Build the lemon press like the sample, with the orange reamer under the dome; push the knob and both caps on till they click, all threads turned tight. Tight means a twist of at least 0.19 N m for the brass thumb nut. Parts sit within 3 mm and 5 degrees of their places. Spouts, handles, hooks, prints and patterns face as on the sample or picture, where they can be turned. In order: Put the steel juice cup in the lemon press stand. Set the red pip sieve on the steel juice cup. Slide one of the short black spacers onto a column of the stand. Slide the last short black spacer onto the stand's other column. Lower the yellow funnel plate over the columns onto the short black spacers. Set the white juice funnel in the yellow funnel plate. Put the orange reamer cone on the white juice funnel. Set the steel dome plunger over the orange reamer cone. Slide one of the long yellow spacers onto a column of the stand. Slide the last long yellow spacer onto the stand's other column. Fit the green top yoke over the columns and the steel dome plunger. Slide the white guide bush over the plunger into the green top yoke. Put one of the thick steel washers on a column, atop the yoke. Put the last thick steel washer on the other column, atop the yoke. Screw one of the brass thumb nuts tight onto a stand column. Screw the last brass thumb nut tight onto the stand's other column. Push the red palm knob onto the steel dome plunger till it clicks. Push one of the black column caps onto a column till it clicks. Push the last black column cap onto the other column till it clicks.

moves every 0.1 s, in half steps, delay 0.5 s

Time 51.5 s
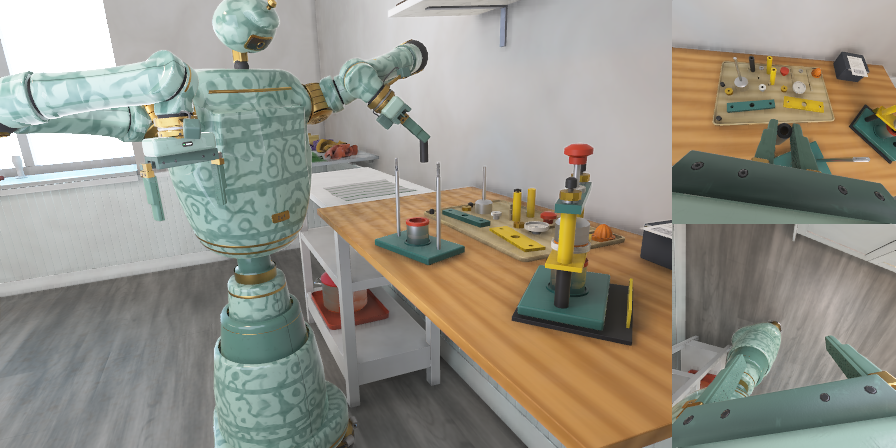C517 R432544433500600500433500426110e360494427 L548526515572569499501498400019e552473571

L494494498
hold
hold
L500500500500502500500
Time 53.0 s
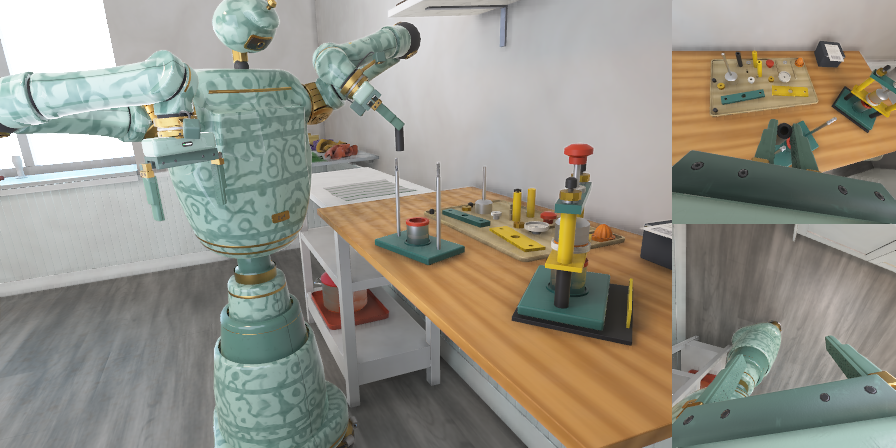C517 R432544433500600500433500426110e360494427 L537520509571570493492499400019e547466563

L494506494
L494506494
L495506496
L496508499
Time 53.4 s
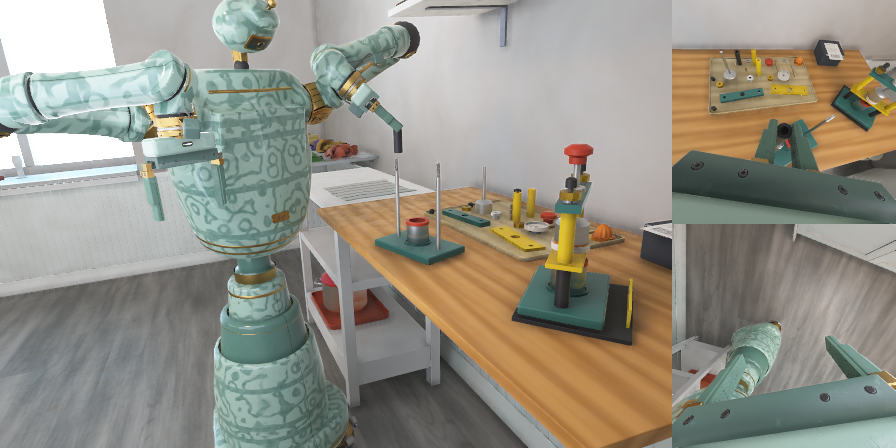C517 R432544433500600500433500426110e360494427 L535521507571570493492499400019e546466561

L498510499
L498512499
hold
L499504502
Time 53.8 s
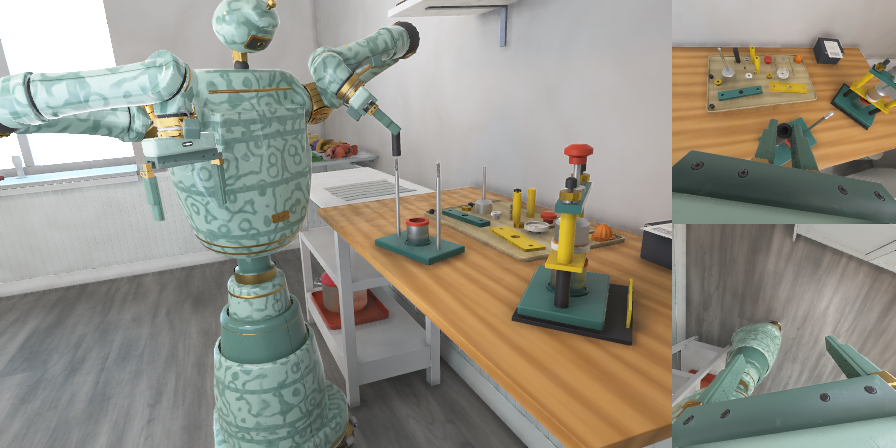C517 R432544433500600500433500426110e360494427 L534523506571570493492499400019e545467558

hold
hold
L500498500
L500508500
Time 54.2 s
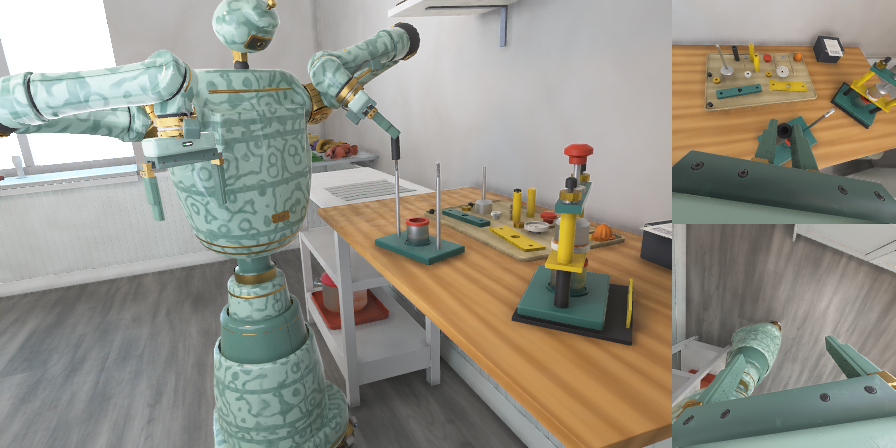C517 R432544433500600500433500426110e360494427 L534525505571570493492499400019e545468557

L500526500
L500540500e509528486
L500544500e512538485
L500554500
L500568500
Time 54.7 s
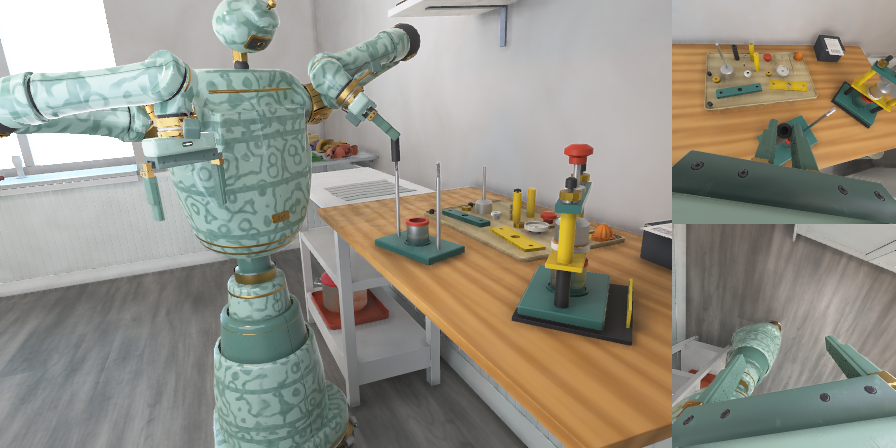C517 R432544433500600500433500426110e360494427 L534525505571570493492499400019e546468557

L500580500
L499590502
L500594500e507580479
L500594500e507586486
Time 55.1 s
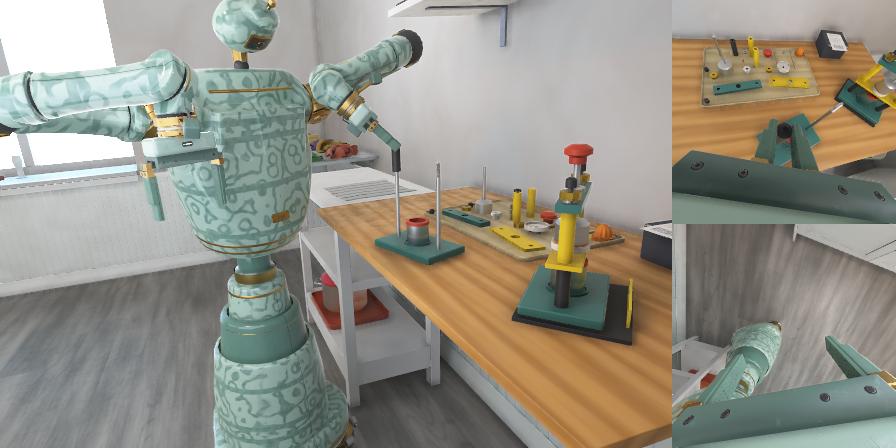C517 R432544433500600500433500426110e360494427 L534534505571570493492499400019e548476553

L500582500e503578491
L500564500
L500544500
L500530500
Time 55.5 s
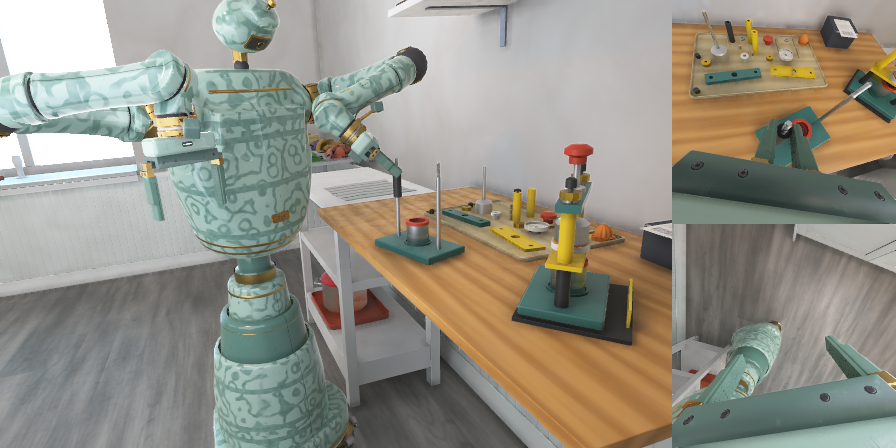C517 R432544433500600500433500426110e360494427 L534552505571570493492499400019e549490548

L500520500
hold
hold
hold
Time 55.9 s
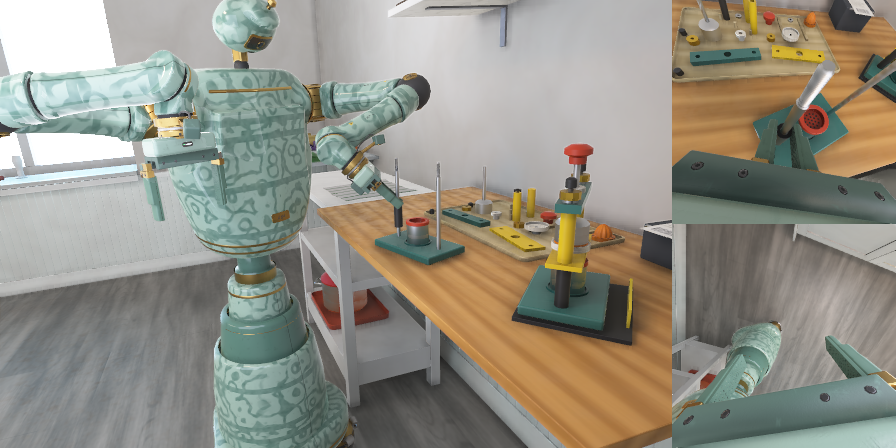C517 R432544433500600500433500426110e360494427 L534569505571570493492499400019e550503547

L500500500
L500500500500500500511
hold
hold
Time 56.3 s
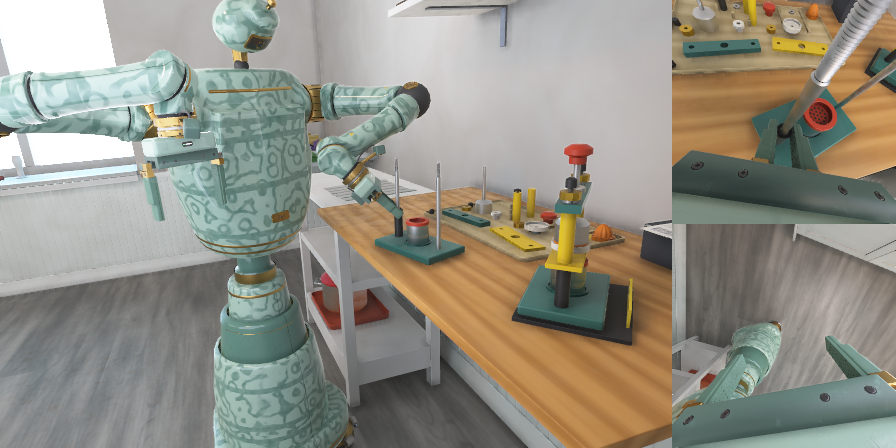C517 R432544433500600500433500426110e360494427 L534572505571570493492499400019e550506547

hold
L499494502
L499476502
L499452502
L499424502
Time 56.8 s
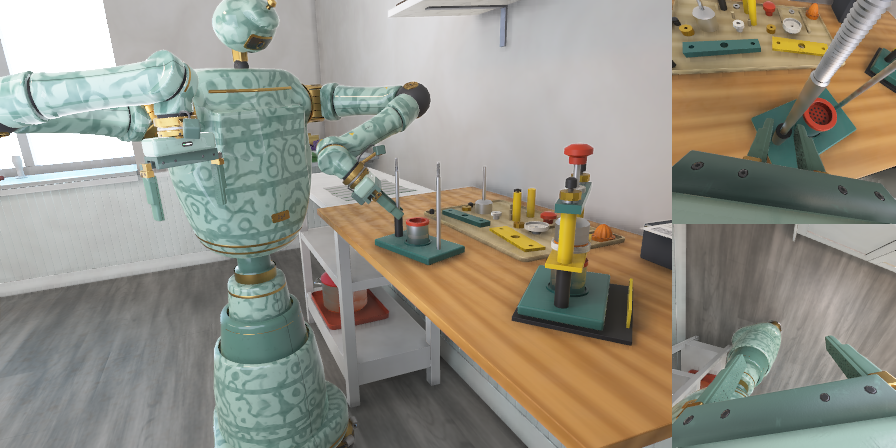C517 R432544433500600500433500426110e360494427 L534572505571570493492499400030e550506547

L497404501e500424513
L498396499
L500396500
L499394502
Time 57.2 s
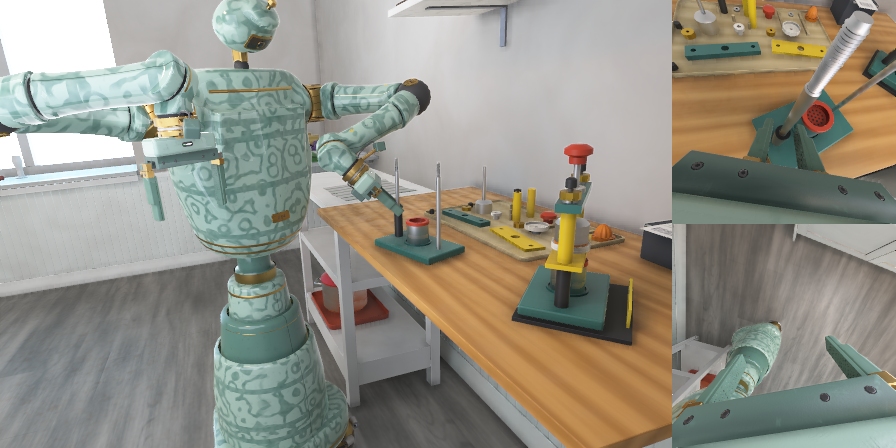C517 R432544433500600500433500426110e360494427 L534567505571570493491499400030e550501547

L502396505500498500500e487426531
L519406513500494500500e495442545
L539424522500488500507e504458556
L564464535500482500500e515490560
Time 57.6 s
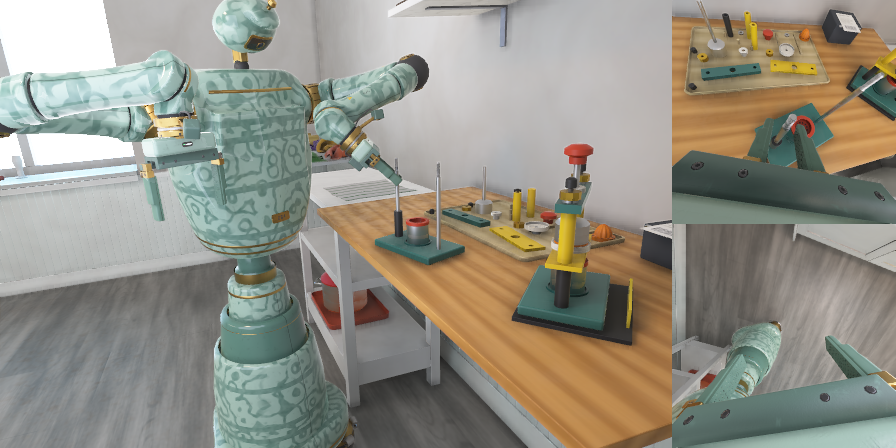C517 R432544433500600500433500426110e360494427 L534546505571570493491499400030e549483551

L582504544501476498500e529520563
L591530549501474498500e531542557
L589538548501476498500
L587540549500476500500
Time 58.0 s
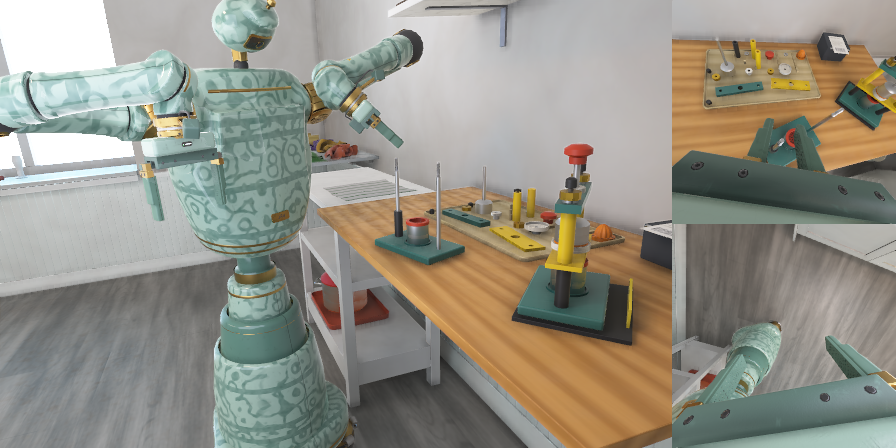C517 R432544433500600500433500426110e360494427 L538526508571570496496498400037e548470561

L585540549500476500500
L587540547499474497500
L587542547501474498500
L585542549500476500500
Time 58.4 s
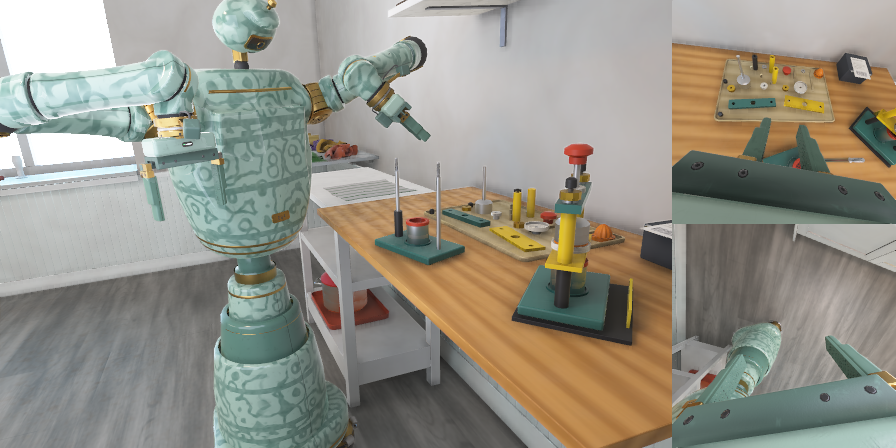C517 R432544433500600500433500426110e360494427 L556530518571570509513499401037e554477574

L585542549500476500500
L585540547501476498500e505552529
L585540547499476497500e503550522
L585542547499476497500e501536515
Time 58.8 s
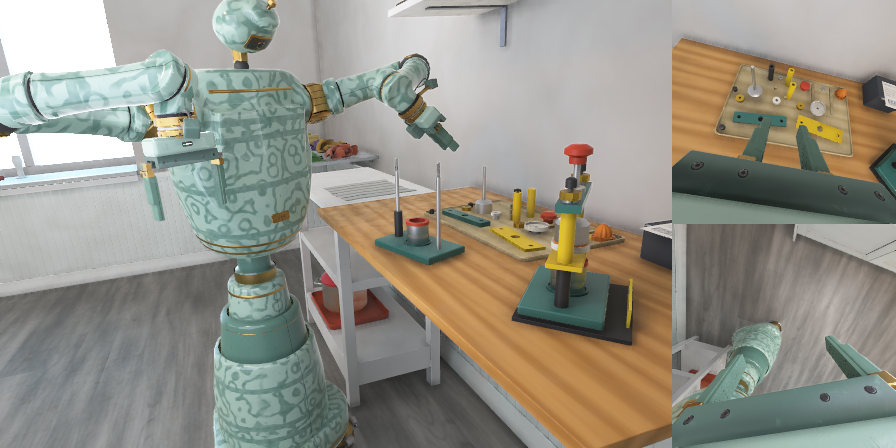C517 R432544433500600500433500426110e360494427 L575539528568570522532499405037e558488584

L583542546500476500500e500530506
L583540546500476500500
L583540546499478497500
L582540544499478497500
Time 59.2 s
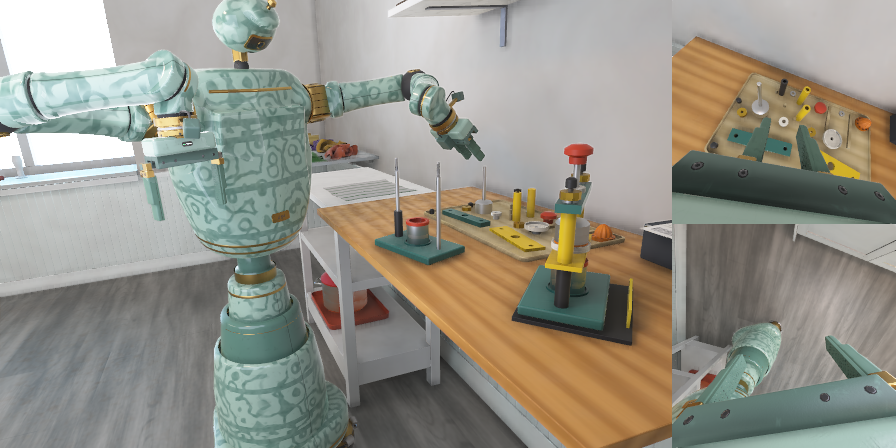C517 R432544433500600500433500426110e360494427 L593547539563570534549499413037e558498591

L577538542499478497500
L563530533501482498500
L545522524501488498500
L527514514498494499500
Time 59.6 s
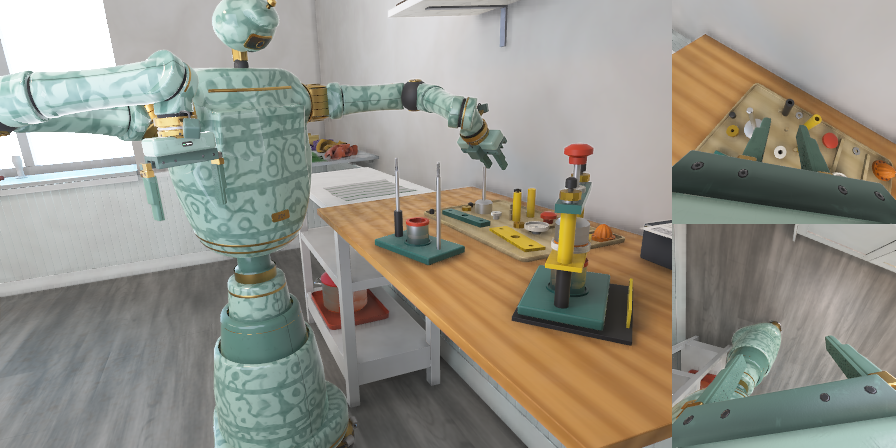C517 R432544433500600500433500426110e360494428 L612556549555570545564499423037e559504591

L515506505498498499500
L506502500
hold
hold
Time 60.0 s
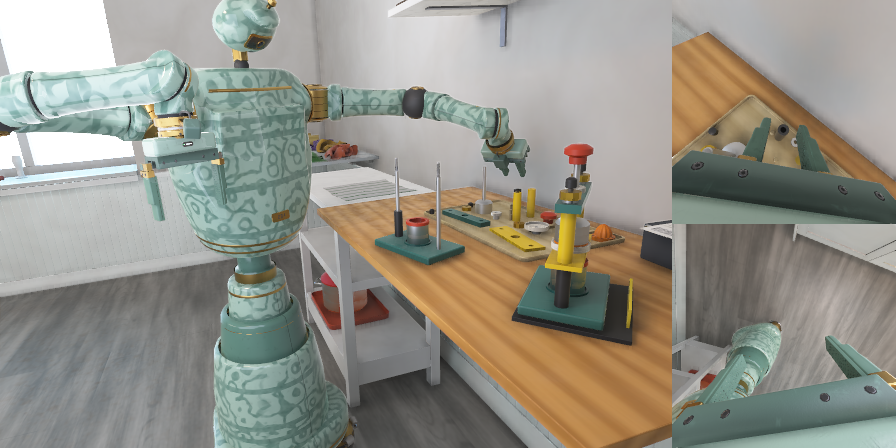C517 R432544433500600500433500426110e360494428 L625563557548570553574500433037e559509586

hold
hold
L499516502
L497532501
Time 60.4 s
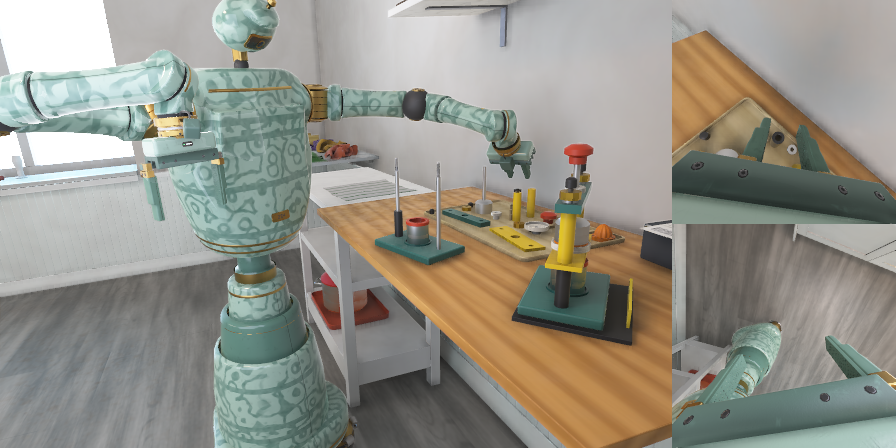C517 R432544433500600500433500426110e360494428 L627564557548570553575499434037e559509585

L497542501
L499542502500498500500
L500536500
L500528500
hold
